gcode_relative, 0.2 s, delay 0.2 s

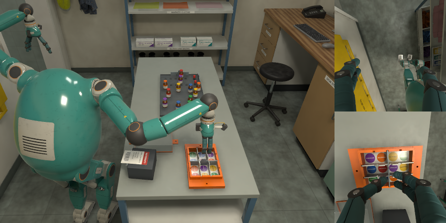R -56 -730 963, -8 -4 -100, -96 -26 9, 13, tips 0 -16 145, 12 15 147, -12 15 147. L 376 355 1126, 0 0 -100, 0 -100 0, 126, tips 0 75 145, 12 -74 147, -12 -74 147. Base. Camera -867 -758 1772, 77 19 -61, 24 -97 0

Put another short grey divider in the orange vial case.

T1 G91 G1 X0.0 Y0.0 Z0.0 A0.0 B0.0 C0.0 S13.4
M100 (base) 16.0 4.2 0.0
